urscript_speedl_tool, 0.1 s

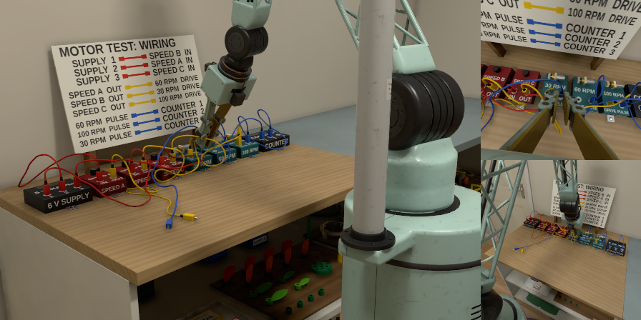R -111 400 1648, -37 85 38, 72 0 70, 12. Camera 489, -1 27 96, 100 2 0

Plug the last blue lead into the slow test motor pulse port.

speedl(in_tool([-0.011, -0.008, 0.029, 0.00, 0.00, 0.00]), a=5)
rq_move(255)
